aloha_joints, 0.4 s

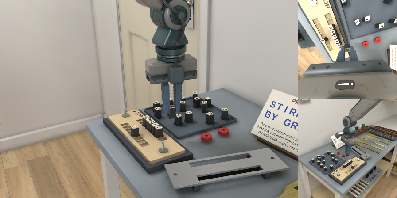R joints 14 37 14 102 -12 43 -78, 577 -30 96, 0 1 -100, 100 -10 0, 14. Torso joints 481. Base. Camera 283 -721 440, 30 87 -39, 94 -34 -5
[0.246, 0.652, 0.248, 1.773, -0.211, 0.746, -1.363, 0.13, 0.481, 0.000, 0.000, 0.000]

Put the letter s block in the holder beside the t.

[0.340, 0.621, 0.302, 1.890, -0.261, 0.679, -1.575, 0.00, 0.481, 0.000, 0.000, 0.000]
